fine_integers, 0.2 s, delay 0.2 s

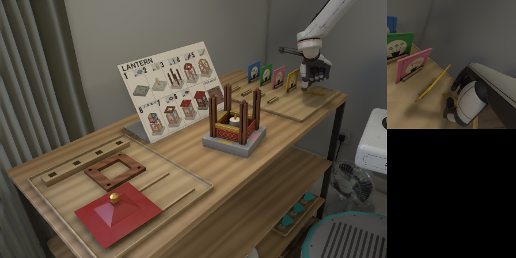R 468 -311 27, 0 -4 -100, -3 -100 4, 11, tips 24 44 155, 25 90 157, 9 61 105, -14 58 94, -30 55 84. Base. Camera 130 1059 585, 51 -70 -49, -82 -56 -6
46804,-31057,2696,31017,-532,37,1087,2423,4355,15465,2455,9002,15690,889,6142,10545,-1363,5757,9363,-3004,5534,8446,0,0,0

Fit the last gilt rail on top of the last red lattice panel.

46802,-31068,1643,31016,-540,55,1103,2416,4353,15460,2446,8965,15682,877,6194,10618,-1365,5756,9362,-2966,5540,8461,-3,0,0
